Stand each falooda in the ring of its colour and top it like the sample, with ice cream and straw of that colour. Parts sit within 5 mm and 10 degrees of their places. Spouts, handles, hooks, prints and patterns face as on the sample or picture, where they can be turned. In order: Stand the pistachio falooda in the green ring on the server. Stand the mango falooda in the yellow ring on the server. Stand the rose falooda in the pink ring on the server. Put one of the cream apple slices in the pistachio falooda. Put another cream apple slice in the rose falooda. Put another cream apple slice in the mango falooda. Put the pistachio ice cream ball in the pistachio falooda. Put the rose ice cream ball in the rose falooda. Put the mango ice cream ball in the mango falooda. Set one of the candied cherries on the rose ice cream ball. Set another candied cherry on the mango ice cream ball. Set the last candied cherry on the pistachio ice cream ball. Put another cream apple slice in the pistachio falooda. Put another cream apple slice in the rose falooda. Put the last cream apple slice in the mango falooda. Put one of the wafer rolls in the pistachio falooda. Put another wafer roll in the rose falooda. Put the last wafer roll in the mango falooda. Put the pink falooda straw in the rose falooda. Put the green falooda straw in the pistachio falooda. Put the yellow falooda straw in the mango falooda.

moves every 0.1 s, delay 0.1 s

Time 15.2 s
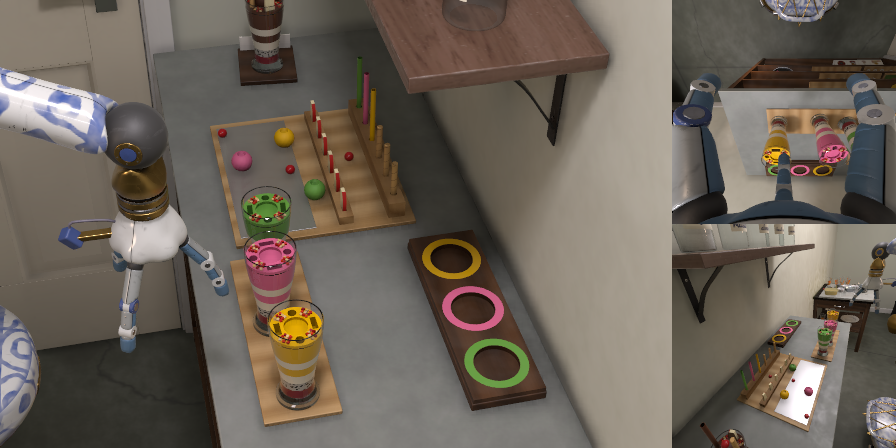C542 R443748490500600498530502595142t500418647i571541647m429541647e364670495

R500500499
R500499501500500500500
hold
B501500500
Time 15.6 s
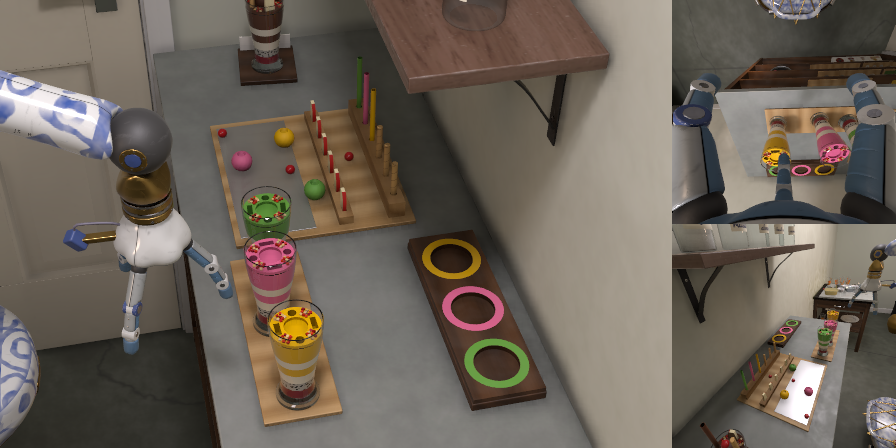C542 R444750491500600500533500594142t500418647i571541647m429541647e364670494

R500500500 B505501500
B512504501
B520506501
B527508502
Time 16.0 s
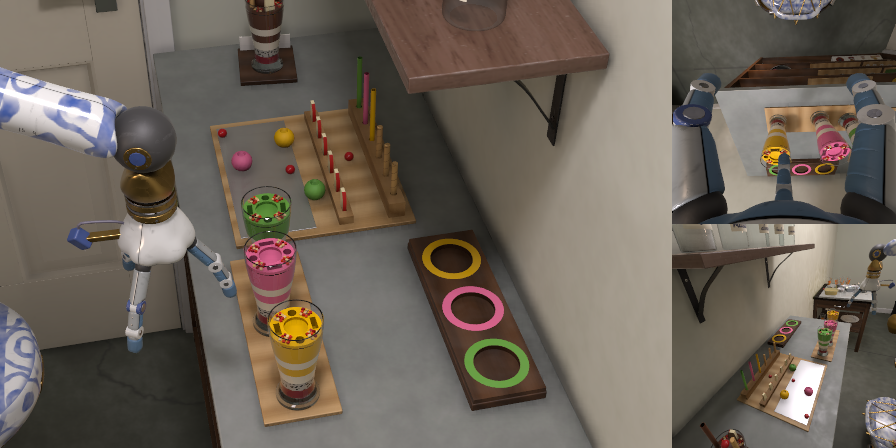C542 R446750492500600500533500594142t500418647i571541647m429541647e367670495

B533509502
B538511502
B542512503
B544513503
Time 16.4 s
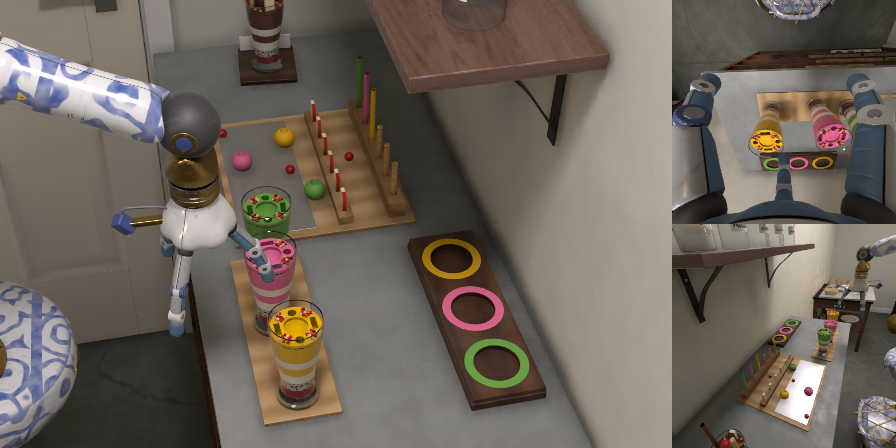C542 R459750499500600500533500595142t500418647i571541647m429541647e380670502

B544512503
B544512503
B542512503
B539511502
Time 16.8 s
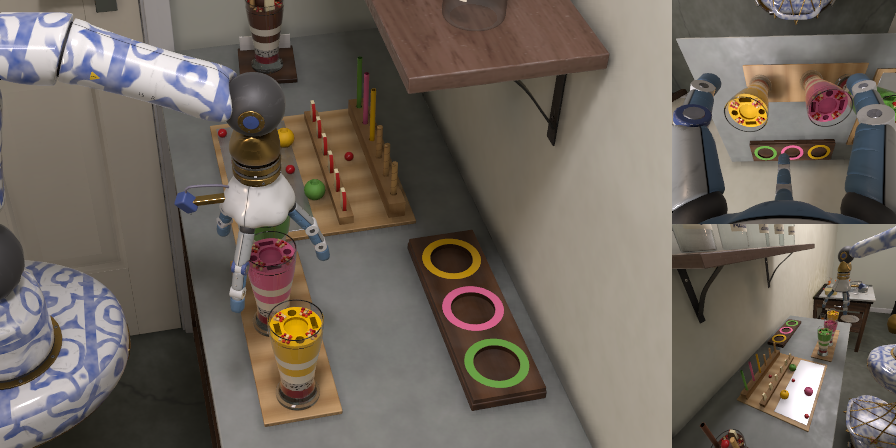C542 R477750509500600500532500595142t500418647i571541647m429541647e398670512

B535510502
B529508502
B522506501
B514504501
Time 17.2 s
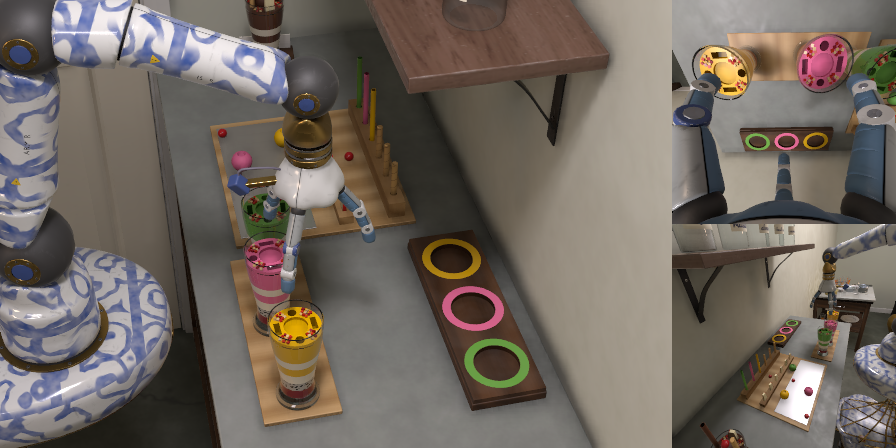C542 R490750517500600500531500595142t500418647i571541647m429541647e412670519

B507502501
hold
hold
hold
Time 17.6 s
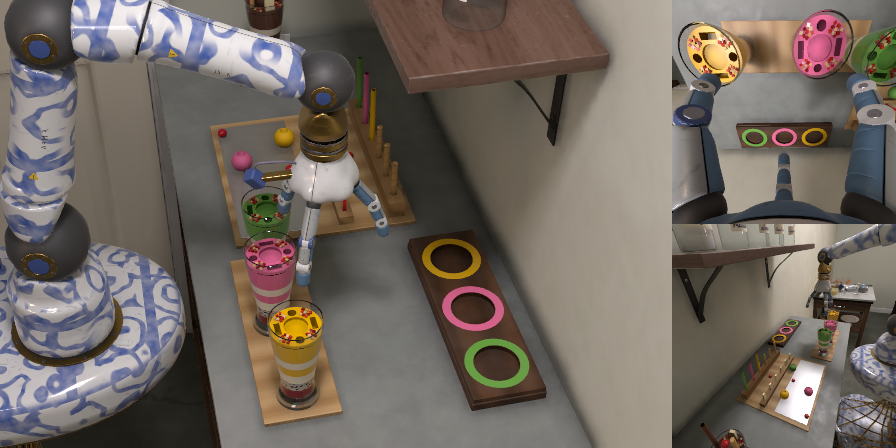C542 R495750520500600500531500595142t500418647i571541647m429541647e416670521

hold
R504504502
R510510503
R519518506
